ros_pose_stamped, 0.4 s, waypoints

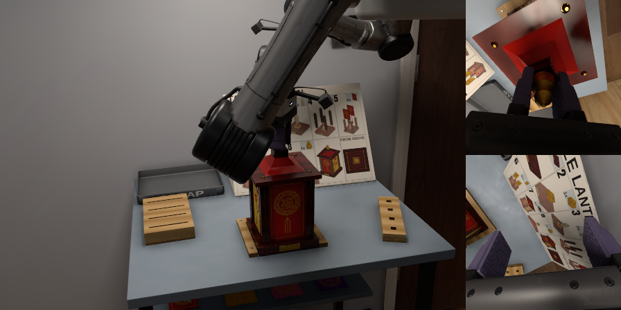R 364 -240 337, 34 -3 -94, 32 -94 14, 94. L 266 40 244, 1 0 -100, -2 100 0, 27. Base. Camera -89 939 593, 43 -82 -36, -89 -44 -6
right_pose: {position: {x: 0.3639, y: -0.2399, z: 0.3369}, orientation: {x: 0.970, y: 0.172, z: 0.168, w: 0.044}}
right_gripper: {position: 0.0940}
left_pose: {position: {x: 0.2664, y: 0.0395, z: 0.2443}, orientation: {x: -0.010, y: 1.000, z: -0.001, w: 0.004}}
left_gripper: {position: 0.0268}
base: {forward: 0.0000, left: 0.0000, turn_left: 0.000}

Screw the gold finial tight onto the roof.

right_pose: {position: {x: 0.3637, y: -0.2399, z: 0.3368}, orientation: {x: 0.970, y: 0.172, z: 0.168, w: 0.044}}
left_pose: {position: {x: 0.2664, y: 0.0397, z: 0.2444}, orientation: {x: 0.421, y: 0.907, z: -0.001, w: 0.002}}
left_gripper: {position: 0.0000}
base: {forward: -0.0001, left: 0.0000, turn_left: 0.000}
